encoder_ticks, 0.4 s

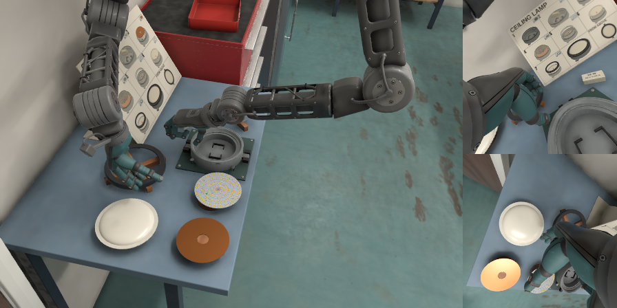R joints 19 12 -45 86 35 -95 127, 399 3 149, -22 70 -68, -5 -71 -71, 96, tips 15 -12 123, 21 106 124, 4 106 125, -13 107 122. L joints 2 33 -74 105 18 -25 -5, 169 -56 89, 0 -21 -98, -27 94 -20, 51, tips 15 -14 124, 24 -80 125, 6 -80 125, -10 -40 66. Torso joints 622. Base. Camera 827 456 825, -63 -34 -69, -52 85 5
2266,2180,1533,3023,2449,968,3496,96,15,-12,123,21,106,124,4,106,125,-13,107,122,2068,2425,1202,3239,2251,1769,1992,51,15,-14,124,24,-80,125,6,-80,125,-10,-40,66,622,0,0,2048

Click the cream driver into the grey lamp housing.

2372,2132,1445,2892,2607,973,3458,96,15,-12,123,21,106,124,4,106,125,-13,107,122,2101,2321,1076,3188,2239,1690,1909,52,15,-13,124,24,-80,125,7,-81,125,-10,-40,66,623,0,0,2048
